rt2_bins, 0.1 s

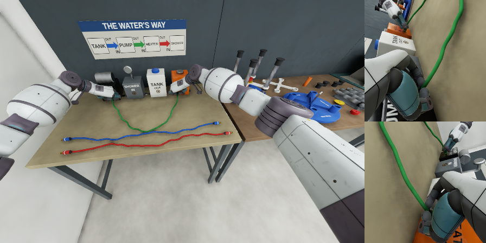R 987 94 40, 57 11 -82, -19 98 0, 0, tips 25 43 132, 27 72 134, 9 54 92. L 894 527 39, 55 14 -82, -24 97 0, 0, tips 27 -46 131, 27 -70 133, 9 -54 87. Base. Camera 234 6 533, 69 5 -72, 7 -100 0

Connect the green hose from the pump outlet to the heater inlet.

0 129 128 129 128 128 130 255 129 136 122 130 120 122 128 128 126 129 128 128 128 128 128 255 129 119 122 130 135 122 128 128 125 128 128 128
